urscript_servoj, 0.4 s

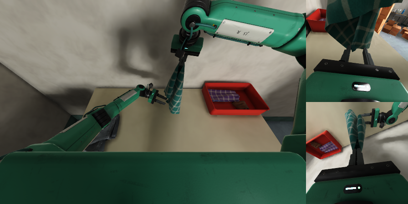R joints 104 36 -87 111 -93 96 -90, 568 -138 523, 29 -8 -95, 27 96 0, 2. L joints 46 7 -60 46 124 -73 -102, 603 -91 160, -32 -92 -23, -94 33 1, 39. Torso joints 836. Base. Head 0 54. Camera 130 -1 817, 58 0 -82, 0 -100 0
servoj([1.8221, 0.6344, -1.5259, 1.9410, -1.6224, 1.6810, -1.5753]) # right
rq_move(250) # right
servoj([0.8015, 0.1249, -1.0402, 0.8039, 2.1627, -1.2754, -1.7850]) # left
rq_move(165) # left
set_torso([0.836])
set_base([0.000, 0.000, 0.0000])
set_head([0.0007, 0.9508])

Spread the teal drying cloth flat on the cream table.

servoj([1.8216, 0.6341, -1.5262, 1.9408, -1.6231, 1.6804, -1.5763]) # right
rq_move(251) # right
servoj([0.7976, 0.0995, -1.0719, 0.8018, 2.1726, -1.2341, -1.7881]) # left
set_base([0.000, 0.000, -0.0002])
set_head([-0.0017, 0.9516])
